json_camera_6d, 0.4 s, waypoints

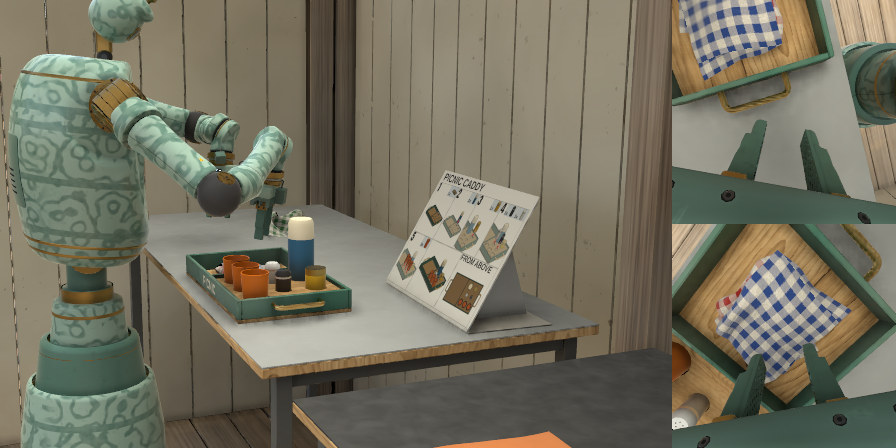R -176 20 2225, -14 97 22, 20 -19 96, 39. L -298 -28 2377, -4 100 -5, -99 -4 13, 36. Base. Camera 556, 0 -98 -19
{"right": {"position": [-0.176, 0.020, 2.225], "rotation": [-0.969, -0.179, 0.169, 0.203, -0.188, 0.961], "gripper": 0.039}, "left": {"position": [-0.298, -0.028, 2.377], "rotation": [-0.123, -0.051, -0.991, -0.991, -0.037, 0.125], "gripper": 0.036}, "base": [0.000, 0.000, 0.000]}

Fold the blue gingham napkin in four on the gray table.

{"right": {"position": [-0.160, 0.051, 2.272], "rotation": [-0.949, -0.083, -0.305, -0.287, -0.181, 0.941], "gripper": 0.039}, "left": {"position": [-0.282, -0.030, 2.413], "rotation": [-0.461, -0.024, -0.887, -0.882, -0.100, 0.461], "gripper": 0.036}, "base": [0.000, 0.000, 0.000]}
